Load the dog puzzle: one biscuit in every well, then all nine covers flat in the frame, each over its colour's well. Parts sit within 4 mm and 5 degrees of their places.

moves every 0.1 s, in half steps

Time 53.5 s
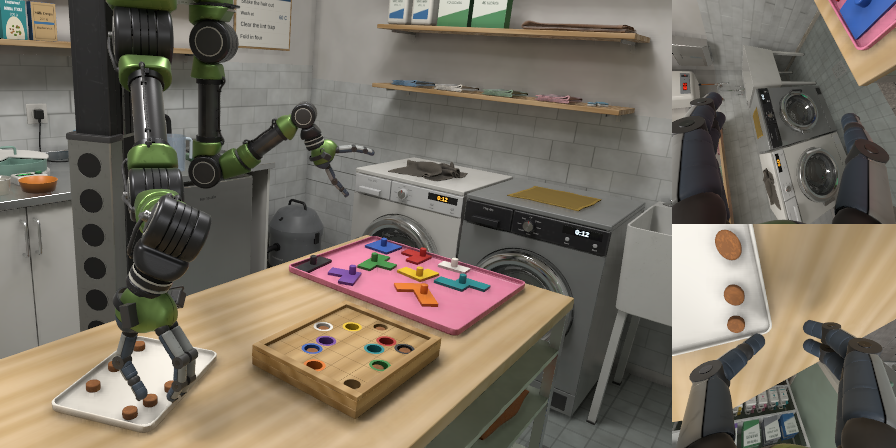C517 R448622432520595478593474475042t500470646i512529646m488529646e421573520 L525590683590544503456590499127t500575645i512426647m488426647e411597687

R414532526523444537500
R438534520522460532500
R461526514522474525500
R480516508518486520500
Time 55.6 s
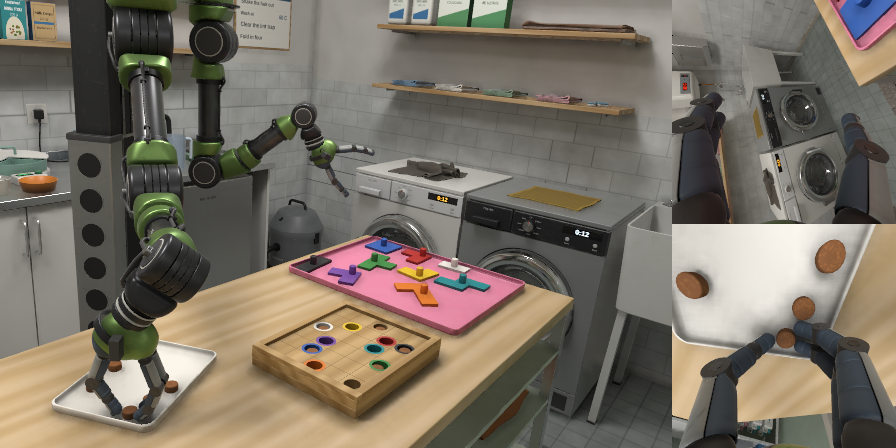C517 R435633437500600500600500501018t500483645i512518646m488517646e422571517 L525590683590544503456590499127t500575645i512426647m488426647e411597687

Rt500511496i500491497m500491497
Rt500518491i500486495m500484494
Rt500521489i500484493m500481492
R499500502t500517492i500487495m500483494
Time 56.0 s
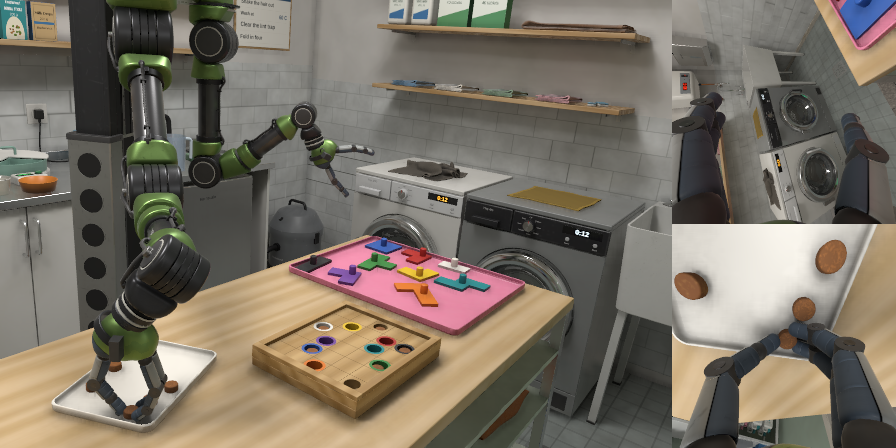C517 R435633437500600500600500501010t500488643i512513645m488516645e422571518 L525590683590544503456590499127t500575645i512426647m488426647e411597687

Rt500517492i500486495m500482493
Rt500518492
hold
R499498502
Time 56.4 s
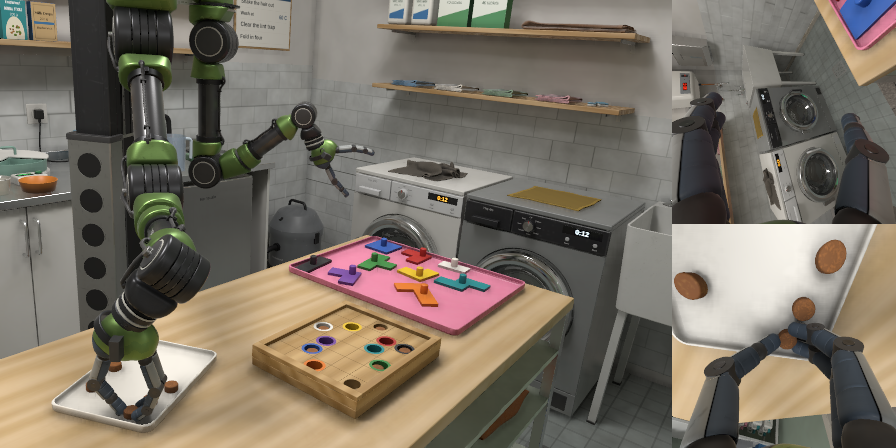C517 R435633437500600500600500501009t500488643i512513645m488515645e422571518 L525590683590544503456590499127t500575645i512426647m488426647e411597687

R499486502t500517492i500487494
R502472504500498500500t500516493i500488495m500483494
R516446511500494500500t500513495i500490496m500485495
R541428525500486500500t500508497i500494498m500489496
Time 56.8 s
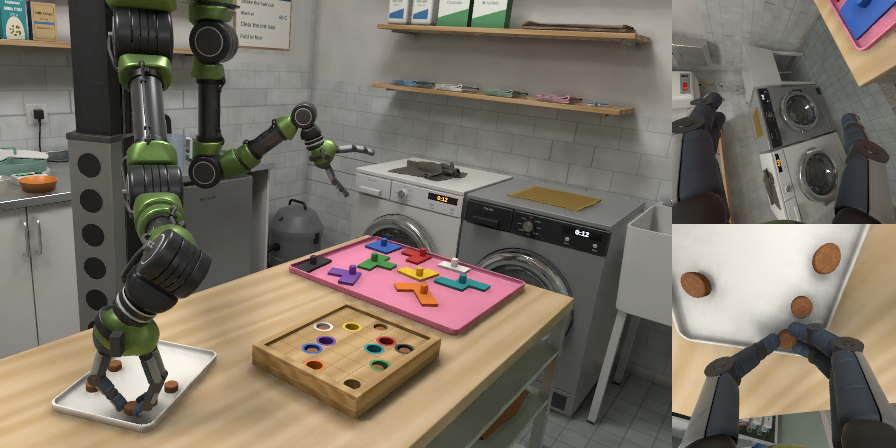C517 R436630437500600500600500502009t500487643i512513645m488515646e422572518 L525590683590544503456590499127t500575645i512426647m488426647e411597687

R580434545500474500500m500490496
R618454564500460500500t500508497i500495498
R649476580500450500500t500509496i500494497
R666488587500444500500t500507497i500495498m500491497
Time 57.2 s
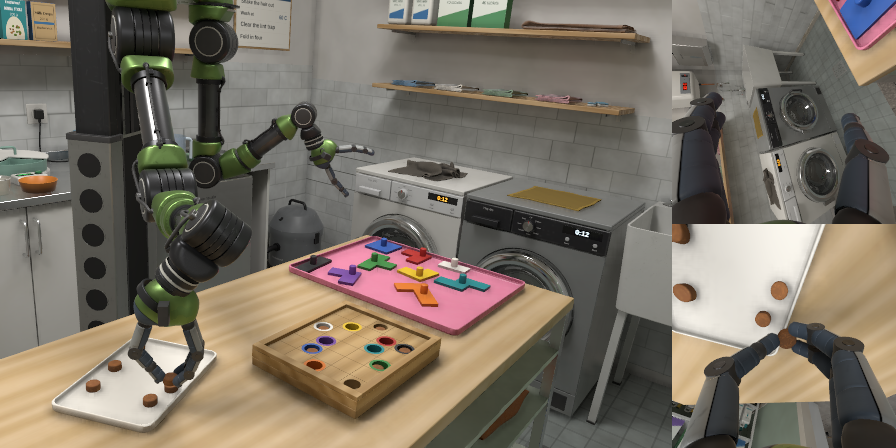C517 R451622445500600500598500519010t500487644i512513645m488515646e428575524 L525590683590544503456590499127t500575645i512426647m488426647e411597687

R675494591500442500500
R679498593500440500500
R679498596501440498500
R681498597501440498500
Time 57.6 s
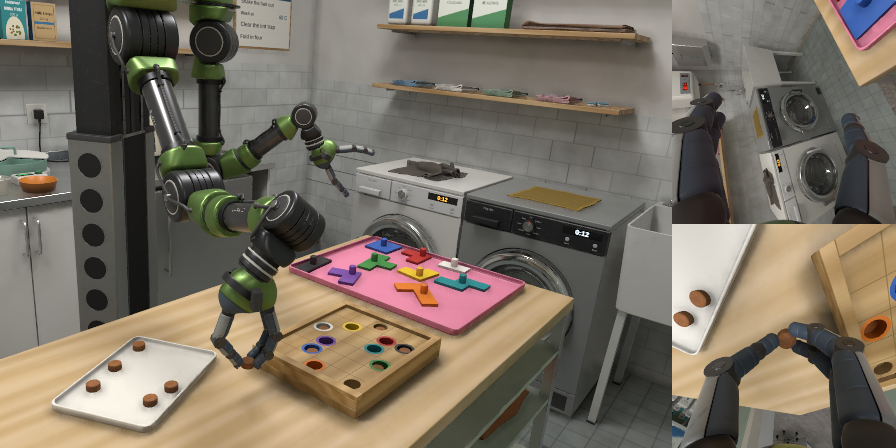C517 R479622459500600500587500549011t500486644i512513645m488515646e438575532 L525590683590544503456590499127t500575645i512426647m488426647e411597687

R679496596501440498500t500509497i500494498m500490496
R677496595499442497500t500508497i500495498
R669498589499446497500
R655498585499452497500t500510496i500494498m500489496
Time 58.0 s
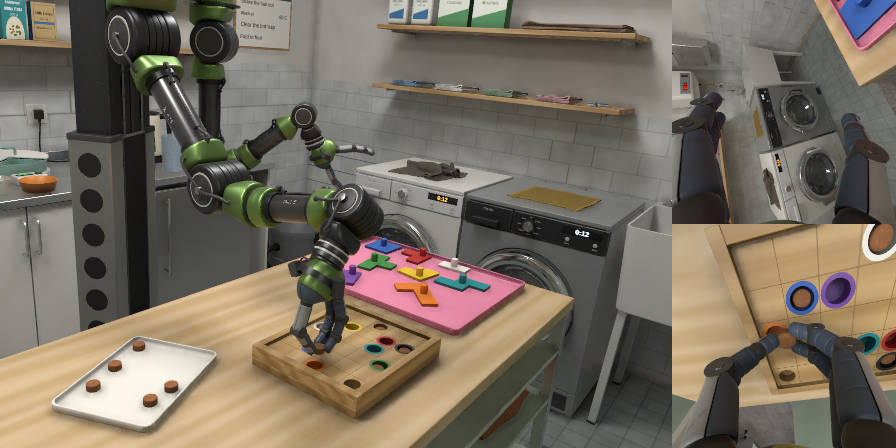C517 R507622473500600500568500574010t500486644i512513645m488515646e450571538 L525590683590544503456590499127t500575645i512426647m488426647e411597687

R633498572500460500500t500512495i500492497m500488495
R607502559500468500500t500513494i500491496m500487494
R575510542501476498500i500491497
R547518527t500513495m500486495
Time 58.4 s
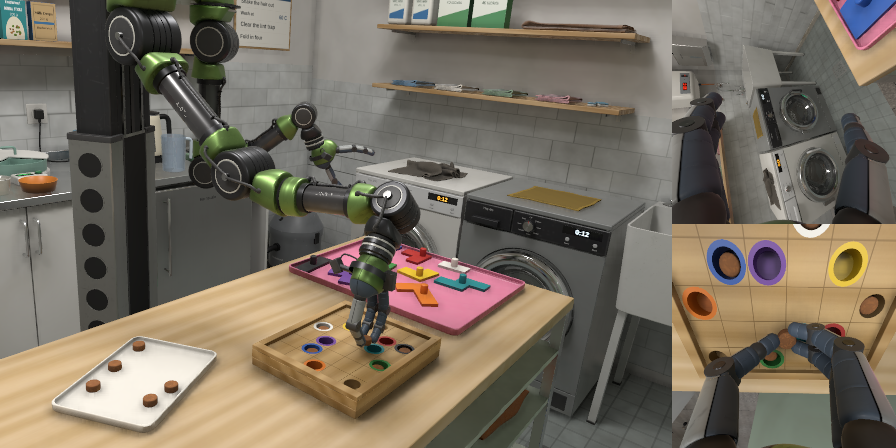C517 R524622482499600500553500585010t500487643i512513645m488515646e460564542 L525590683590544503456590499127t500575645i512426647m488426647e411597687

R523518516499492497500t500509497i500494498m500489496
R510514510
R502508504
Rt500509497i500495498m500490496
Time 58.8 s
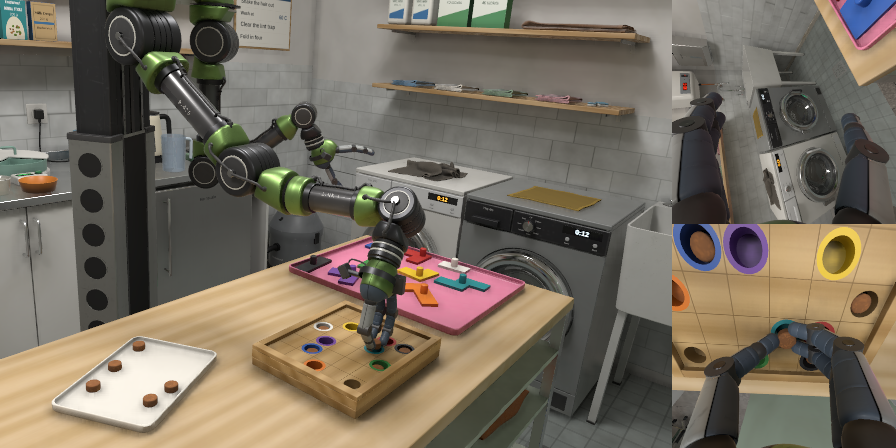C517 R529625485501600500549500587010t500487644i512513645m488515646e462563542 L525590683590544503456590499127t500575645i512426647m488426647e411597687

hold
Rt500508497
hold
Ri500496499m500491497
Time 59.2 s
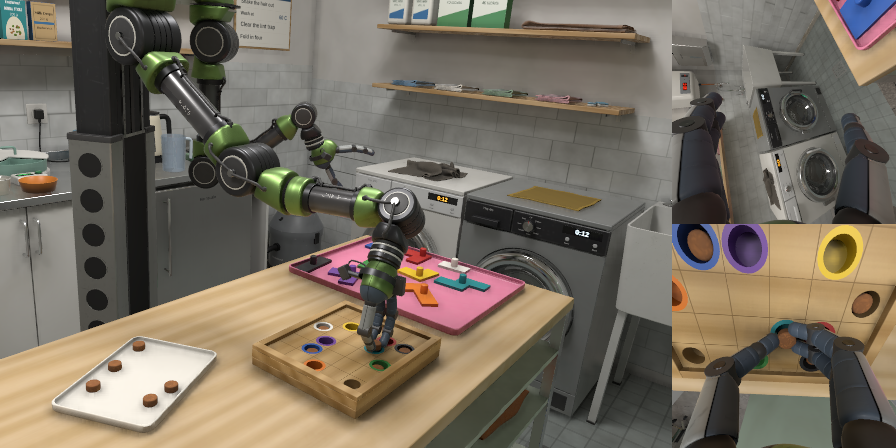C517 R529625485501600500549500587010t500486644i512513645m488515646e462563542 L525590683590544503456590499127t500575645i512426647m488426647e411597687

Rt500507498
hold
hold
Rt500504498i500498499m500495498
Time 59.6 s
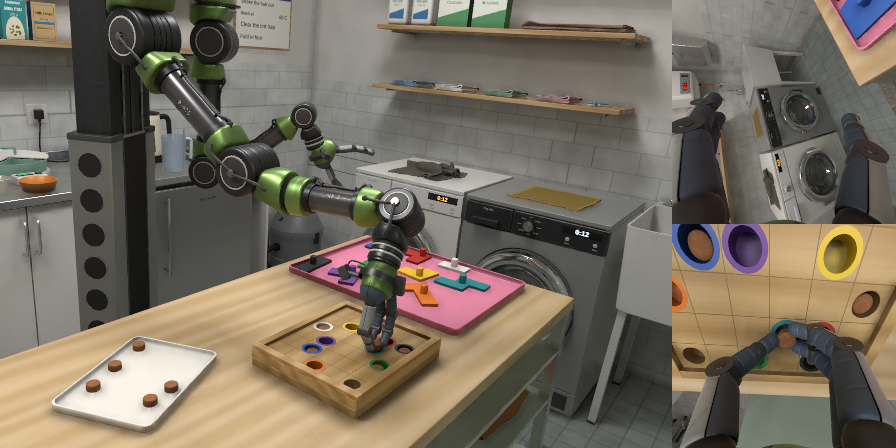C517 R529625485501600500549500587011t500486645i512513646m488515646e462563542 L525590683590544503456590499127t500575645i512426647m488426647e411597687

R496498502500498500500t500500499i500501500m500500501
Rt500499500i500502500m500502500
Rt500498500i500503500m500503500
Rt500496500i500504500m500504499
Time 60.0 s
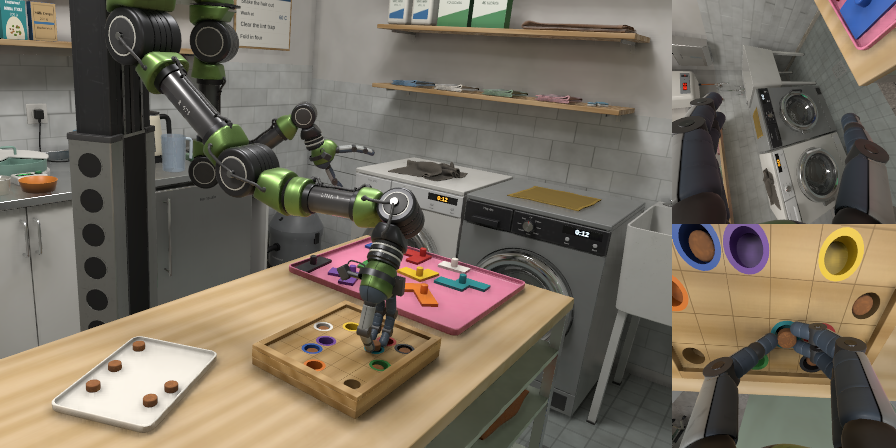C517 R529625485501600500548500588016t500484644i512516646m488518646e461563542 L525590683590544503456590499127t500575645i512426647m488426647e411597687

R499496502t500491500i500509500m500508500
R499486502t500488501i500512501m500510501
R492476502t500490501
R472474498500498500500t500493501
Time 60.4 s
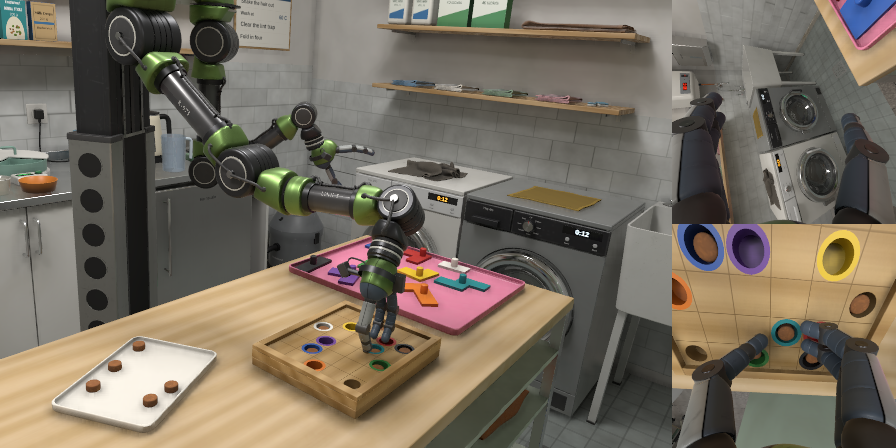C517 R529624485501600500548500588037t500472645i512527646m488527647e461563542 L525590683590544503456590499127t500575645i512426647m488426647e411597687

R442480492500496500500
R398488486500494500500
R358494478500492500500i500501500m500501500
R326496475500492500500
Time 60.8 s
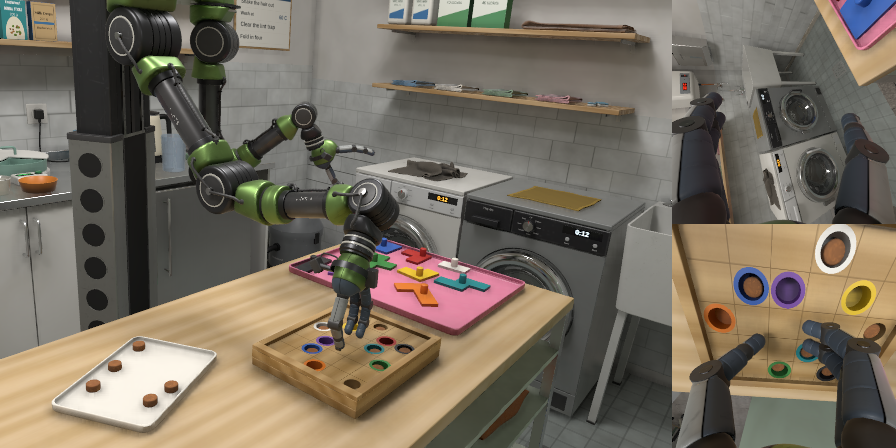C517 R517622482501600500546500589041t500470646i512528647m488528647e451573544 L525590683590544503456590499127t500575645i512426647m488426647e411597687

R308498473500492500500
R301498472
R301498472499496502500
R299498471
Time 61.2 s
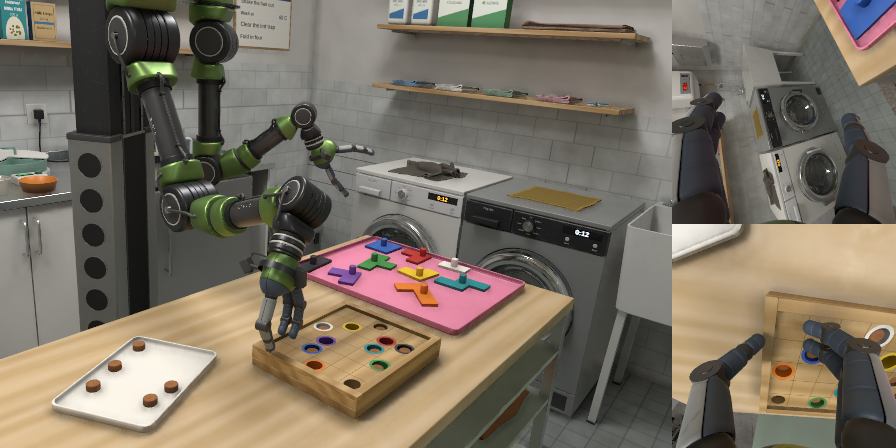C517 R483622477501600500543499590041t500470646i512529647m488529647e431586549 L525590683590544503456590499127t500575645i512426647m488426647e411597687

R301498472501500503500
R299498471501504503500
R301498472
R303498472499506502500
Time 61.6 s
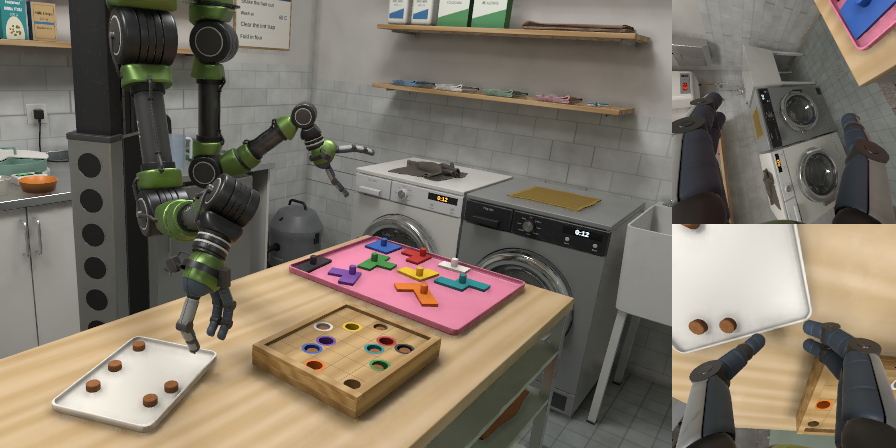C517 R452622472501600500544499590041t500470646i512529647m488529647e415592555 L525590683590544503456590499127t500575645i512426647m488426647e411597687

R314500474499508502500
R334510476499508502500
R358520480499508502500
R391530486499506502500
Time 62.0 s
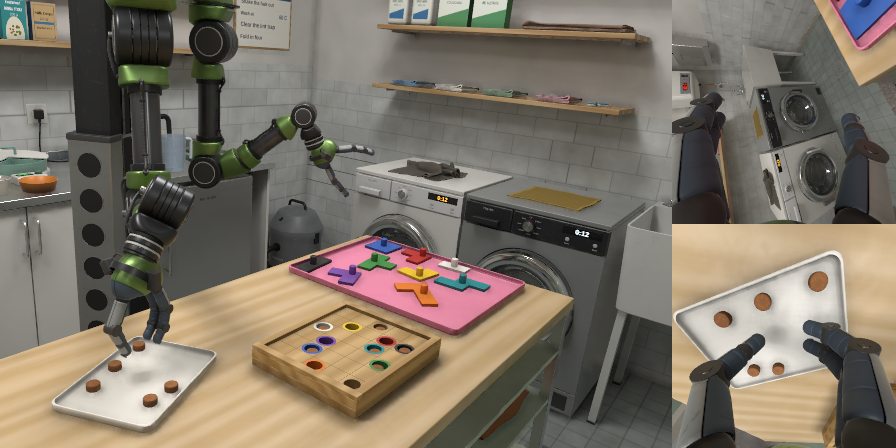C517 R429623469501600500547500588041t500470646i512529647m488529647e406595560 L525590683590544503456590499127t500575645i512426647m488426647e411597687

R422532490
R452526496
R472518498499502502500
hold
